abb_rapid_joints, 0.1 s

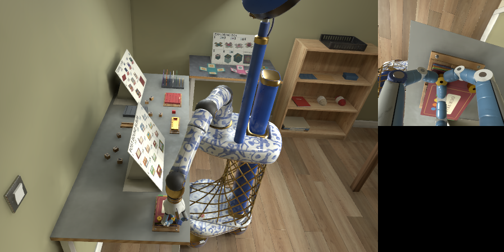R joints -80 68 -4 57 4 55 81, 187 595 37, 0 -1 -100, 100 -9 0, 13, tips 0 -14 131, 14 6 131, -11 8 132. Torso joints 593. Base. Camera 67 1292 1060, 10 -80 -59, -98 -17 7
MoveAbsJ [-79.8,68.0,-3.9,57.4,4.2,55.3,80.8], vmax, fine, tool0;
g_MoveTo 12.8;
Set_thumb [0.0,-14.3,131.3];
Set_index [13.7,5.9,131.5];
Set_middle [-11.5,8.0,131.6];
Set_torso [593.3];
Set_base [0.0,0.0,0.0];

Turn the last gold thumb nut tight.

MoveAbsJ [-80.8,68.2,-6.3,57.1,7.1,55.7,91.8], vmax, fine, tool0;
g_MoveTo 0.0;
Set_thumb [0.0,-3.4,124.1];
Set_index [-3.3,-1.2,119.6];
Set_middle [3.2,-1.6,119.5];
